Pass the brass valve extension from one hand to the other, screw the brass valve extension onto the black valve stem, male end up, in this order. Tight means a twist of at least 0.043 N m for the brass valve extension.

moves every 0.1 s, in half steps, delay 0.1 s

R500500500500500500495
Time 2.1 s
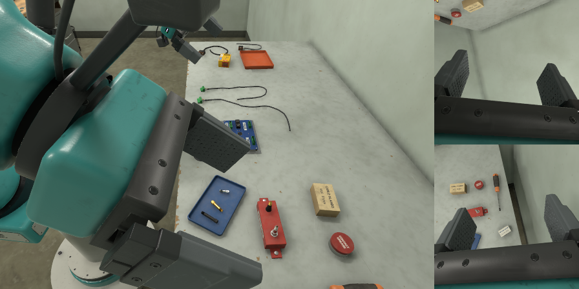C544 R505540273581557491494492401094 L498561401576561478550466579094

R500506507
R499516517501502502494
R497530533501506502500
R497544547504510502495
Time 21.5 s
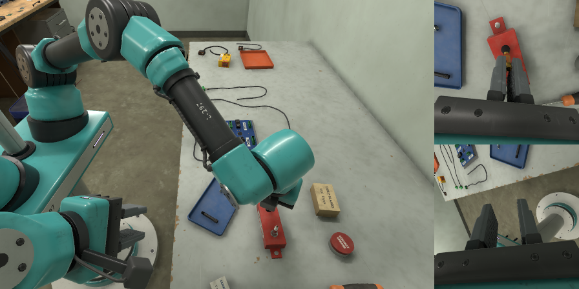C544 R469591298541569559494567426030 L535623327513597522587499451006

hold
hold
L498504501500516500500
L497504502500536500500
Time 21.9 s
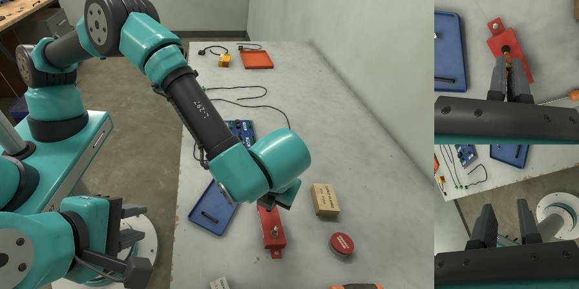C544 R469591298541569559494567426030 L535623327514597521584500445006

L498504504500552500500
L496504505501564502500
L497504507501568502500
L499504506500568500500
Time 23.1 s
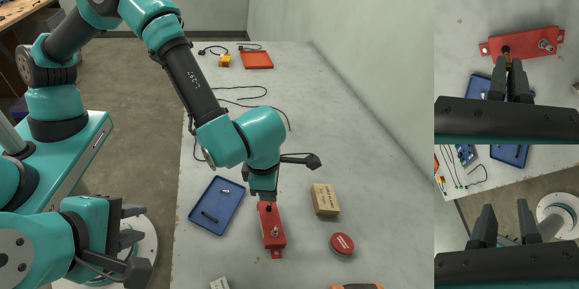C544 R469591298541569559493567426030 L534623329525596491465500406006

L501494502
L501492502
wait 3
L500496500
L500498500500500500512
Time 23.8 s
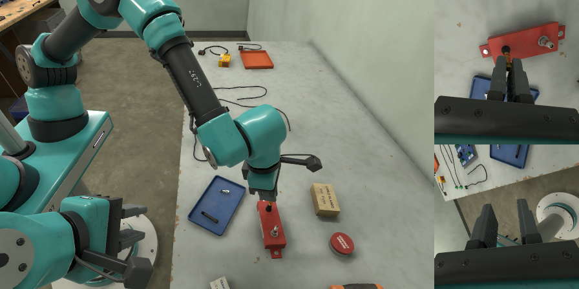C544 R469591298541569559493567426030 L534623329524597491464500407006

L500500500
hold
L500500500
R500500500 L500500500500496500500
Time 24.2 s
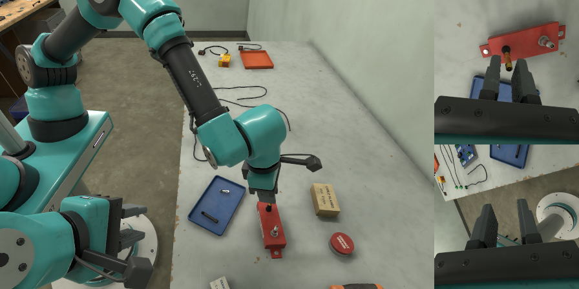C544 R469591298541569559494567426030 L534623329524597490464500407018

L499500498500474500500
L500500496500450500500
L498500494500430500500
L501500494500416500500
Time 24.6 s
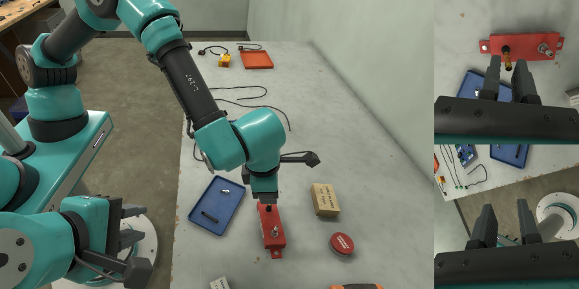C544 R469591298541569559493567426030 L534623329526597497489500401018

L502500492501406502500
L502500492500404500500
L503500493500402500500
L505500497500402500500
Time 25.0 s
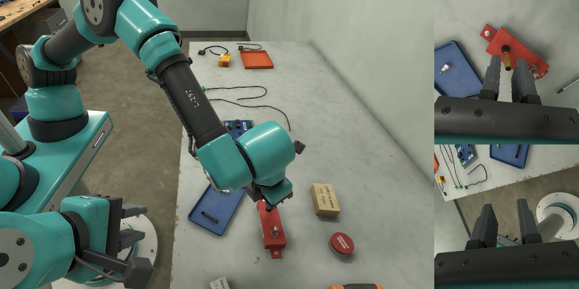C544 R469591298541569559493567426030 L534623327521597514556500417018

L505502497500402500500
L505500497500406500500
L505500497500420500500
L506500498500434500500
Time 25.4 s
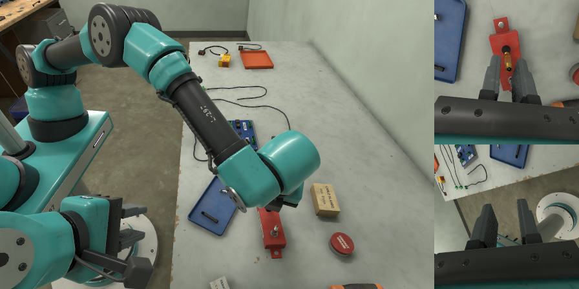C544 R469591298541569559493567426030 L535622326507597525597500475018

L503502501500462500500
hold
hold
hold
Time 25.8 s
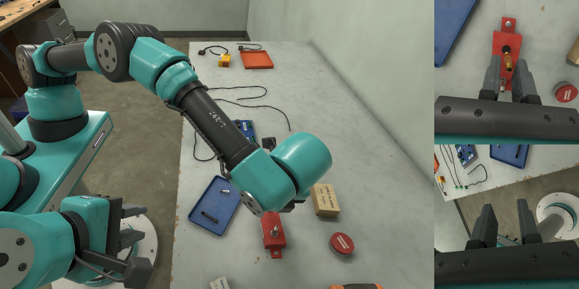C544 R469591298541569559493567426030 L536623326501597526600500498018

L502498499500502500481
L502498499500508500500
L498500501500528500500
L496500500500554500500
L495500503500582500500
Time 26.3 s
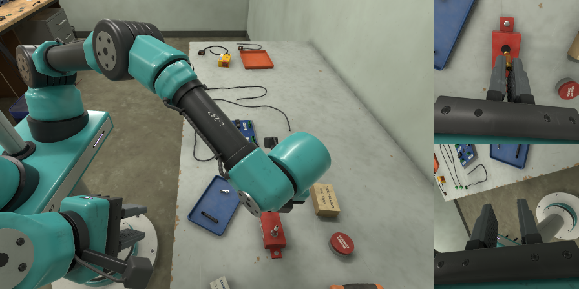C544 R469591298541569559493567426030 L536623326503597526599500488007

L495500503500602500500
L494502506500608500500
L495502508500610500500
L497502507502608499500
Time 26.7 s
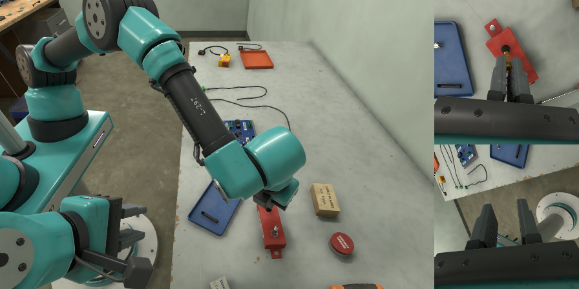C544 R469591298541569559494567426030 L534623327519597517568500427006

L498502508502604499500
L501502509500594500500
L502502506500584500500
L502502506502578499500
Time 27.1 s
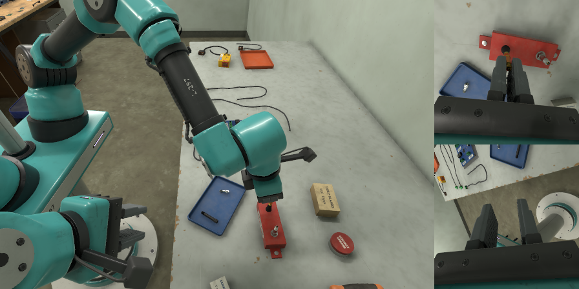C544 R469591298541569559494567426030 L534623328526597498496499400006

L503502505502576499500
L503502505502572499500
L505502504502570499500
L505502504502570499500
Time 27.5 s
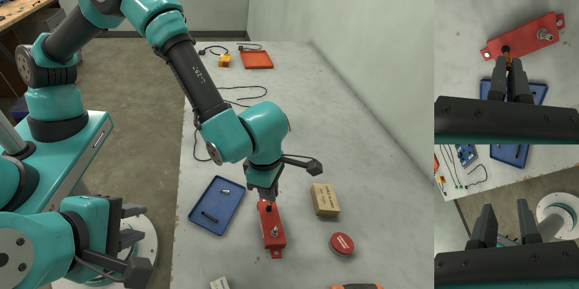C544 R469591298541569559493567426030 L534623330520597483437500423006

L505502504502572499500
L507502503502572499500
L507502503502572499500
L506502501502576499500
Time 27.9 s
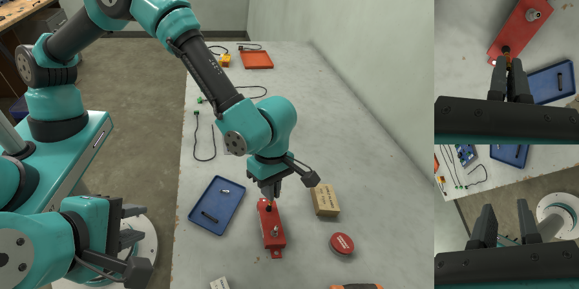C544 R469591298541569559493567426030 L535623330510597476408500460006

L507502500502578499500
L507502500500574500500
L506502498499564498513
L504502500501538497500
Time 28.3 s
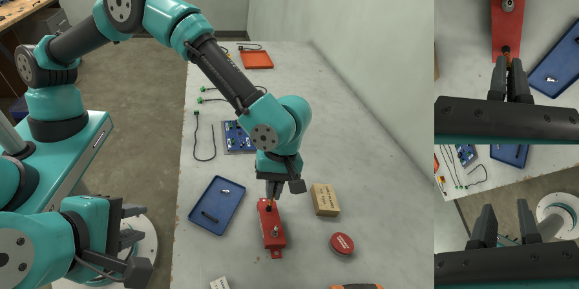C544 R469591298541569559493567426030 L536623331495597475401499516006

L500502500502504499500
L498498501500472500500
L497498499500448500500
L496500500500432500500
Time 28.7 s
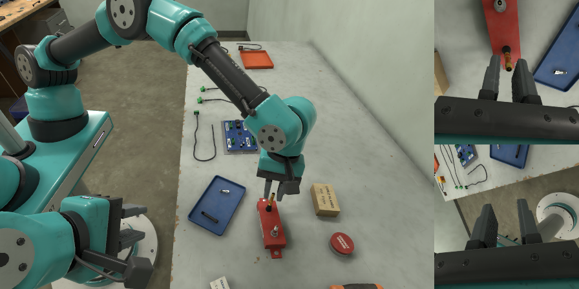C544 R469591298541569559493567426030 L536623331494597475403500523019

L494500499500424500500
L494498499500422500500
L493500497500424500500
L494500499500426500500
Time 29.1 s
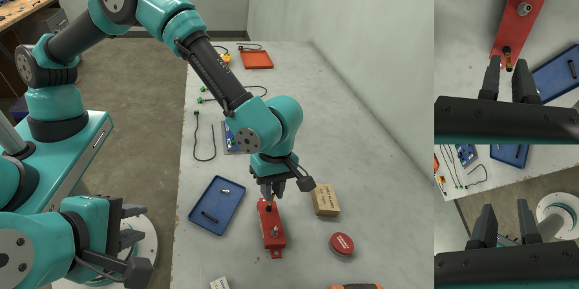C544 R469591298541569559493567426030 L535623330510597476407500463019

L496500498498428501500
L497498495498428501500
L497500495500428500500
L497500495500428500500
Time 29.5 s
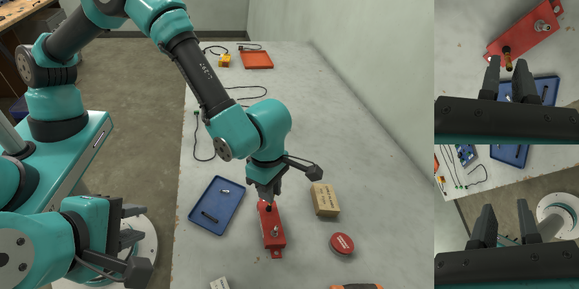C544 R469591298541569559493567426030 L534623330520597485440500420019

L498500497500424500500
L497500495500422500500
L498500494500418500500
L501500494498408501500
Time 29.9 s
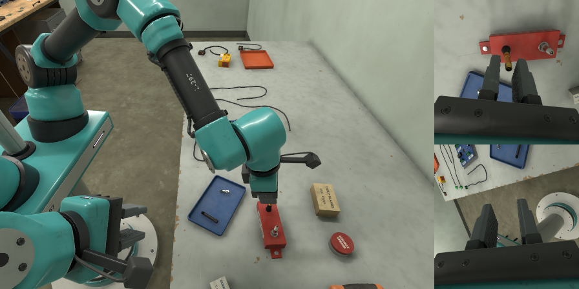C544 R469591298541569559493567426030 L534623329525597496485500401019

L503502493498402501500
L505500492500396500500
L505502492500390500500
L506500494500390500500
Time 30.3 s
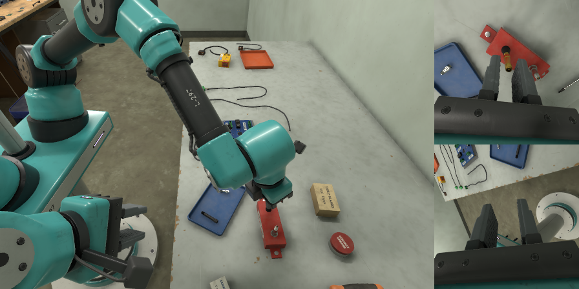C544 R469591298541569559493567426030 L534623327521597514556500417019

L507500496501392502500
L505500497501408502500
L504502500500428500500
L503500501500460500500
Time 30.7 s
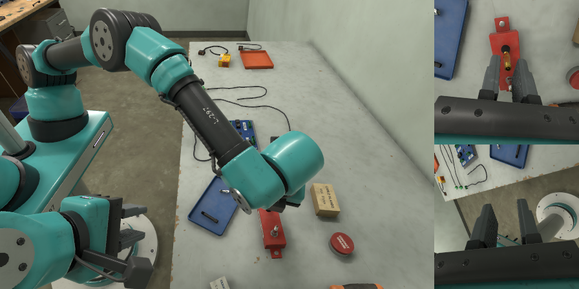C544 R469591298541569559493567426030 L536623326503597525599500486019

L501500502500486500500
hold
hold
L500500500500504500481
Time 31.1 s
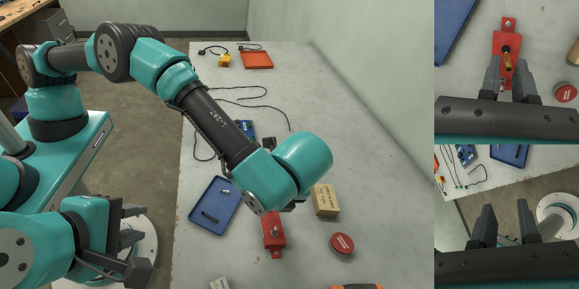C544 R469591298541569559493567426030 L536623326500597526600500498019

L500500500500508500500
L499500498500528500500
L497500499500554500500
L496500500500582500500
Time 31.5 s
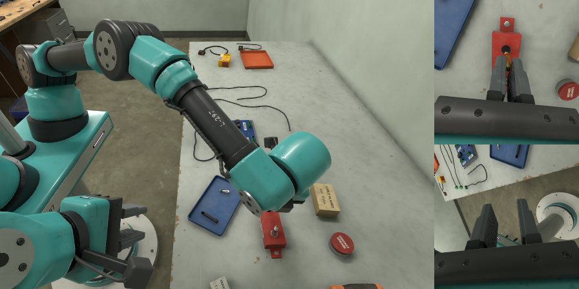C544 R469591298541569559494567426030 L536623326503597525599500488007

L495502503500602500500
L493502504499610498500
L494502506500612500500
L497502507502606499500
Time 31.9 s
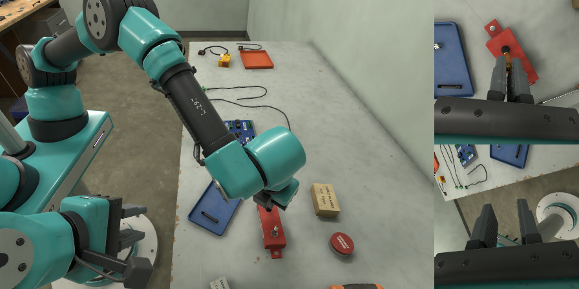C544 R469591298541569559494567426030 L534623327519597517567499426006

L497502507502600499500
L500502507500594500500
L500500507501584502500
L502500506503580501500
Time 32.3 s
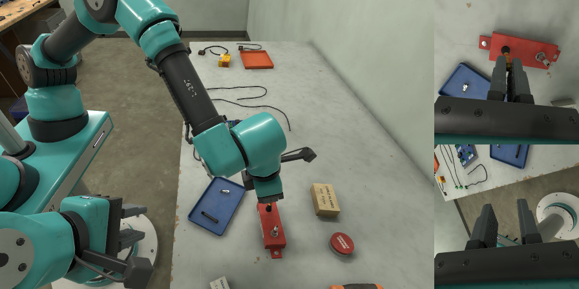C544 R469591298541569559494567426030 L534623328526597499497499400006

L502500506502576499500
L503500505502572499500
L503500505502572499500
L503500505502572499500
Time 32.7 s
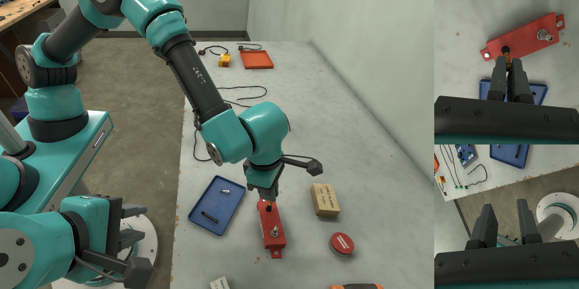C544 R469591298541569559493567426030 L534623329521597485443500418006

L505500504502572499500
L505502504502570499500
L507502503502574499500
L507502503502576499500
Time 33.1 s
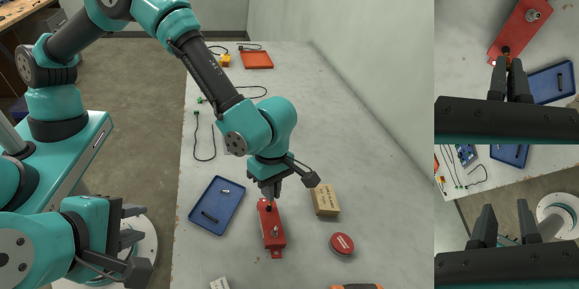C544 R469591298541569559493567426030 L535623330510597476408500460006

L506502501502578499500
L506502501502574499500
L506502501500564500512
L503502501500536500500
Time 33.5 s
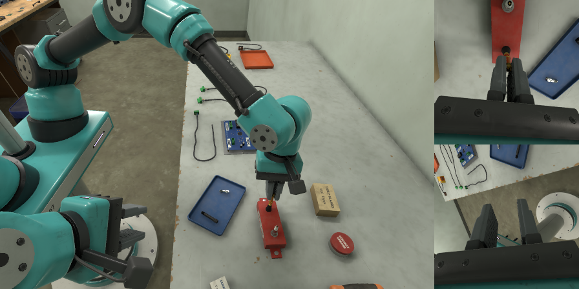C544 R469591298541569559493567426030 L536623330494597475403500522008

L502500499502506499500
L499498498502474499500
L497500502500448500500
L494498502500432500500
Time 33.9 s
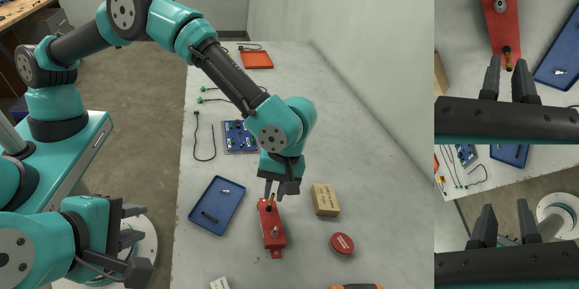C544 R469591298541569559493567426030 L536623330494597475403500524018

L494500499500424500500
L494500499500422500500
L494500499500424500500
L496498498500426500500
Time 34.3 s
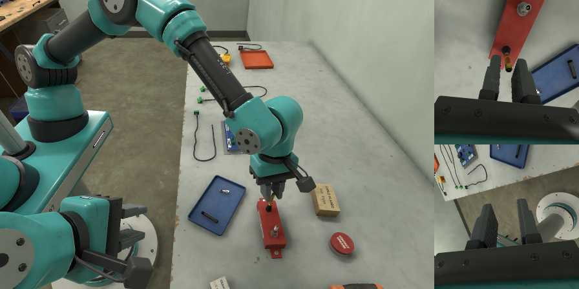C544 R469591298541569559493567426030 L535623330507597476405500470018

L495500496500428500500
L495500496500428500500
L497500495498428501500
L498500497497428499500
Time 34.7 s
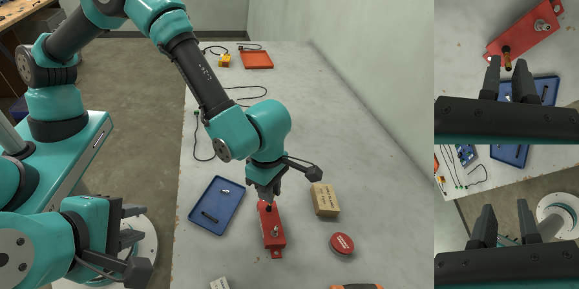C544 R469591298541569559493567426030 L534623330520597485440500420018

L498500494500424500500
L498500494500422500500
L500500496500418500500
L501500494500408500500
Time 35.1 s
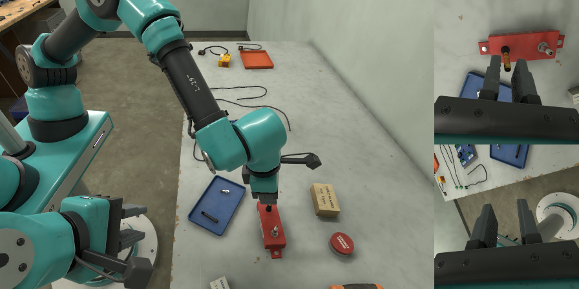C544 R469591298541569559493567426030 L534623328525597496485500401018

L502502492500402500500
L503500493500396500500
L503500493500390500500
L506500494500390500500
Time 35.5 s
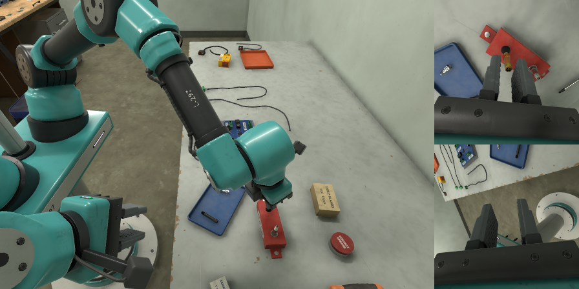C544 R469591298541569559493567426030 L534623327521597514555500417018

L507500496498392501500
L506502498500406500500
L504500500500428500500
L503500501500460500500
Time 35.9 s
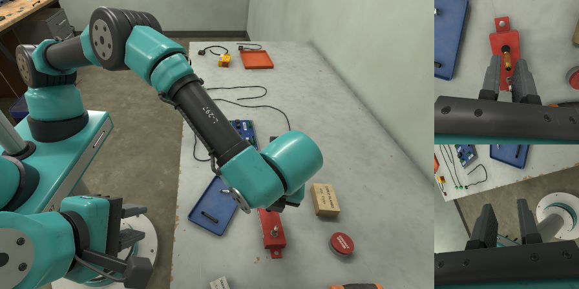C544 R469591298541569559493567426030 L536623326504597525599500487018

hold
hold
L500500500500500500500
hold
L502500499500500500481
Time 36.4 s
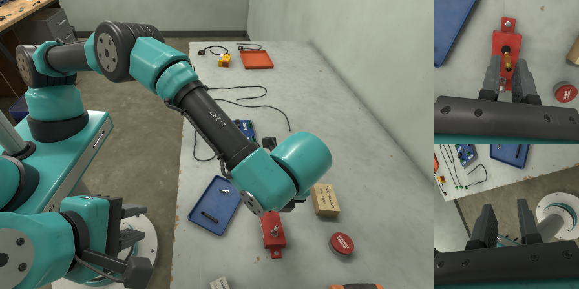C544 R469591298541569559493567426030 L536623326501597526600500498018

L502500499500502500500
L499502498500508500500
L497502499500530500500
L497502499500554500500
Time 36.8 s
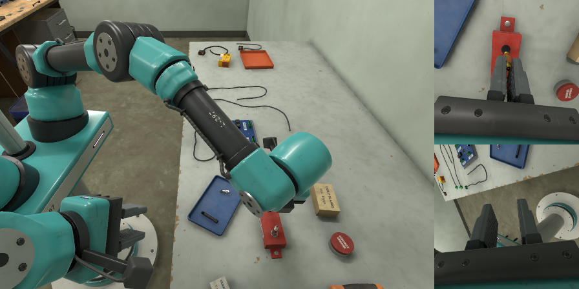C544 R469591298541569559494567426030 L536623326503597525599500488006

L496502500500582500500
L495502503500602500500
L494502506500610500500
L496502505500612500500
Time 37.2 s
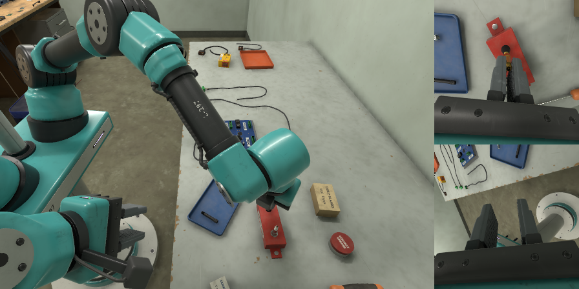C544 R469591298541569559494567426030 L535623327517597519575500434006

L497502507500608500500
L500502507500604500500
L500502507502594499500
L502502506502586499500
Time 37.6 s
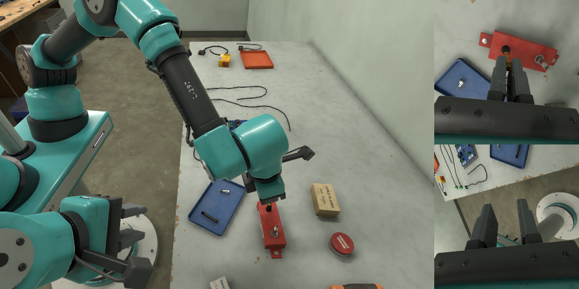C544 R469591298541569559494567426030 L534623328525597502506500400006

L503502505500580500500
L503502505500576500500
L503502505502574499500
L505502504502572499500
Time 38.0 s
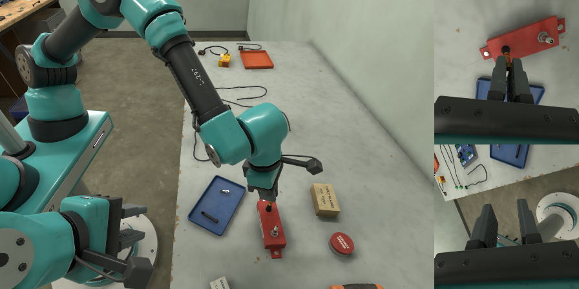C544 R469591298541569559493567426030 L534623329522597486448500415006

L505502504500570500500
L505502504500570500500
L507502503502572499500
L506502501501574497500
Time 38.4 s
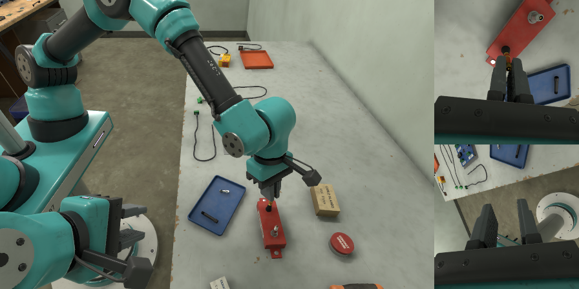C544 R469591298541569559493567426030 L535623330511597477411499454006

L506502501501576497500
L507502500502578499500
L507502500502574499500
L506502498500564500512
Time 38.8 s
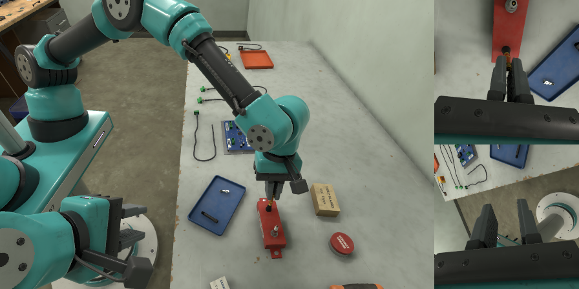C544 R469591298541569559493567426030 L536623330497597475401500510006

L504502500500536500500
L502502499502504499500
L497500499502474499500
L496500500500448500500
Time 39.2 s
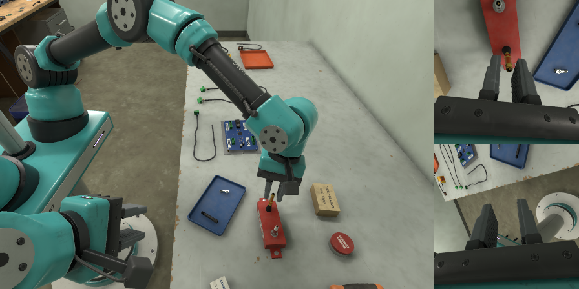C544 R469591298541569559493567426030 L536623330494597476403500524018

L496498500499432498500
L494498499500424500500
L494498499500422500500
L494500499500424500500
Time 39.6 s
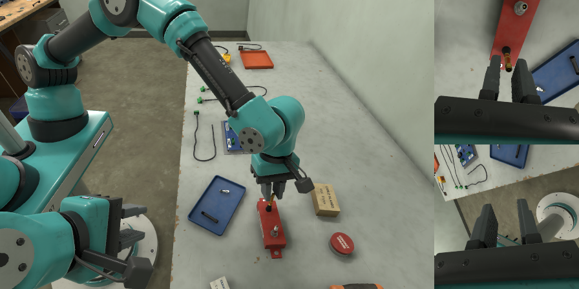C544 R469591298541569559493567426030 L535623330508597476405500470018

L494500499500428500500
L496500498498428501500
L497500495498428501500
L497500495500428500500
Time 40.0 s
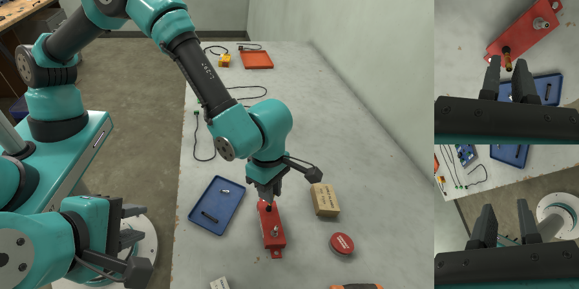C544 R469591298541569559494567426030 L534623330518597482430500429018

L497500495500426500500
L498500497500424500500
L498502494500422500500
L498500494500418500500
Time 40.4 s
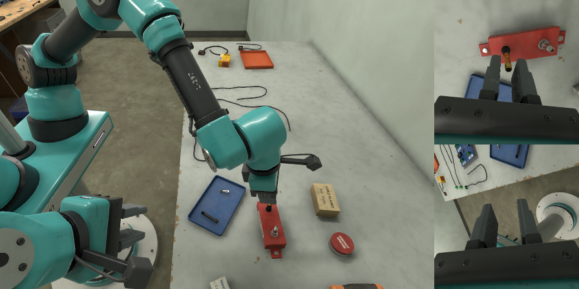C544 R469591298541569559493567426030 L534623329525597497486500401018

L500500493500410500500
L503500493500402500500
L503500493500396500500
L504500495500390500500
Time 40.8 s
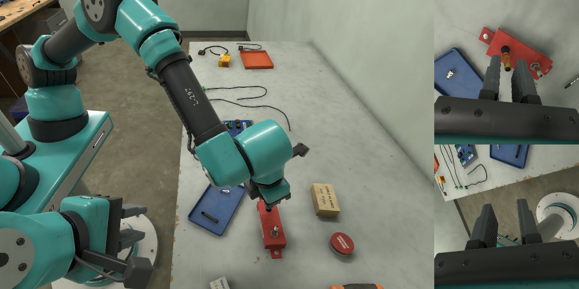C544 R469591298541569559493567426030 L534623327523597512546500411018

L506502494500388500500
L507502496500392500500
L505500497500408500500
L504500500500430500500
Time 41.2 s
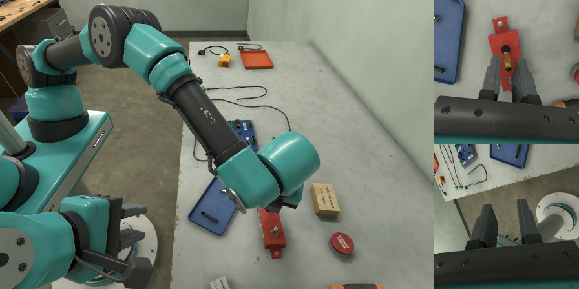C544 R469591298541569559493567426030 L535623326505597525598500481018

L504500500500460500500
hold
hold
hold
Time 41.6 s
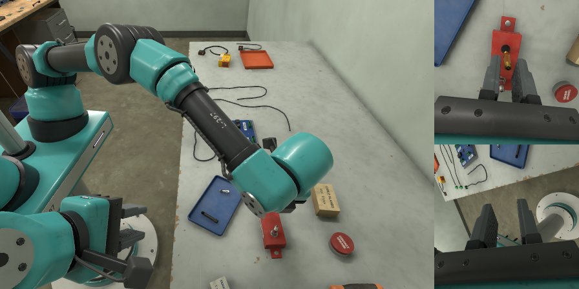C544 R469591298541569559493567426030 L536623326501597526600500498018

L498500501500502500481
L498500501500508500500
L498500501500530500500
L496500500500554500500
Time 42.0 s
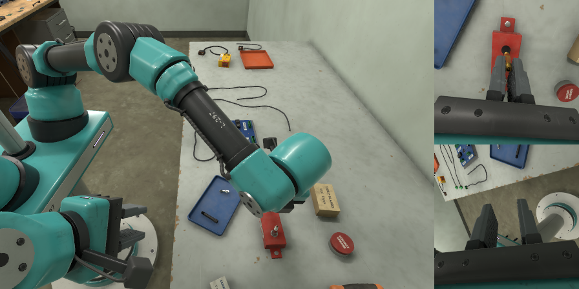C544 R469591298541569559494567426030 L536623326503597526599500488006

L494500502500580500500
L493500504500602500500
L493502504500610500500
L494502506500610500500
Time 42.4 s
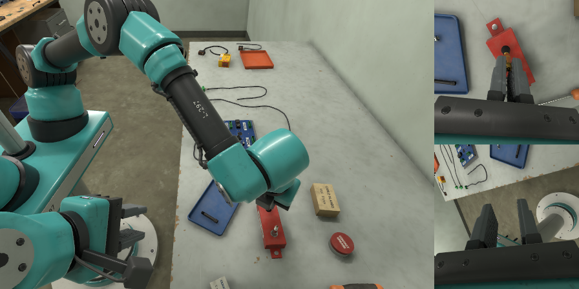C544 R469591298541569559494567426030 L534623327519597517567500426006

L495502508500606500500
L498502508502602499500
L500502507503592501500
L500500507503582501500
